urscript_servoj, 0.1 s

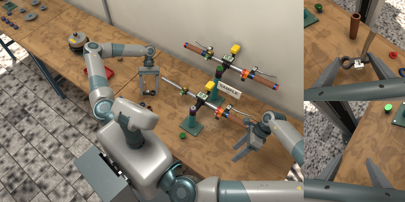R joints 118 52 -125 117 -50 79 -63, 412 -252 171, -47 19 -86, 83 43 -36, 71. L joints 93 69 -113 99 -51 87 -98, 419 379 71, -51 -46 -73, -81 55 21, 84. Torso joints 712. Base. Camera -108 -372 1279, 34 47 -82, 73 -68 -9
servoj([2.0544, 0.8999, -2.1731, 2.0367, -0.8644, 1.3842, -1.0977]) # right
rq_move(113) # right
servoj([1.6314, 1.1967, -1.9672, 1.7216, -0.8940, 1.5206, -1.7097]) # left
rq_move(87) # left
set_torso([0.712])
set_base([0.000, 0.000, 0.0000])

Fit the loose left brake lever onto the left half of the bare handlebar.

servoj([1.6674, 1.2216, -1.9745, 1.7371, -0.8921, 1.5048, -1.4903]) # left
rq_move(107) # left
set_base([0.000, 0.000, -0.0003])
